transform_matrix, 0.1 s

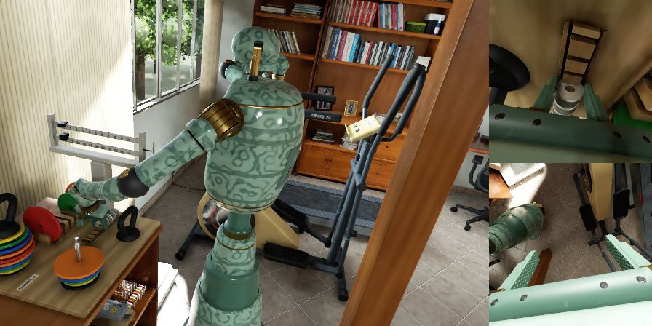R 84 -598 465, 0 0 -100, 0 -100 0, 110. L 484 283 43, 5 -34 -94, 99 15 0, 43. Base. Camera -352 1074 853, 29 -87 -41, -92 -37 12
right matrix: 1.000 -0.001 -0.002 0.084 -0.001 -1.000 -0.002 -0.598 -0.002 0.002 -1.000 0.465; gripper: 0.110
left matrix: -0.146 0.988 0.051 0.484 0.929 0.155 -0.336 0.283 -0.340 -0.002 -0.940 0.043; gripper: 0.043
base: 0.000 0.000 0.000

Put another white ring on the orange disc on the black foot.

right matrix: 1.000 -0.001 -0.003 0.084 -0.001 -1.000 -0.002 -0.598 -0.003 0.002 -1.000 0.465
left matrix: -0.146 0.988 0.052 0.484 0.929 0.155 -0.335 0.282 -0.339 0.000 -0.941 0.048; gripper: 0.033
